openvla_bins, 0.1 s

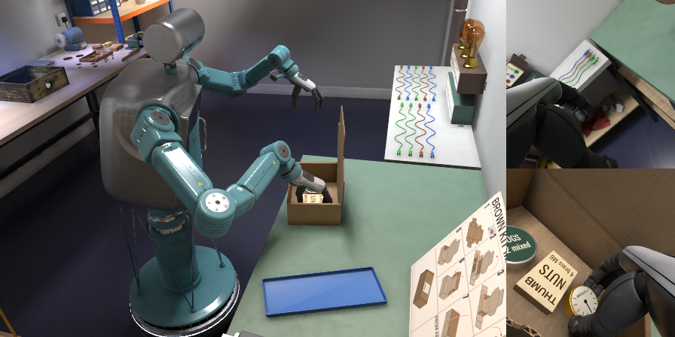R 184 118 1294, 8 85 53, 99 0 -15, 41, tips 15 18 124, 21 75 126, 4 74 125. L 208 -241 1652, 8 85 52, -95 -9 30, 66, tips 15 -6 124, 21 -87 125, 4 -87 125. Base. Camera 1582, -8 -85 -52

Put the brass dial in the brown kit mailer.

129 129 128 128 128 128 68 128 128 128 128 129 128 128 128 128 128 128 128 128 128 128 175 128 128 128 128 128 128 128 128 128 128 128 128
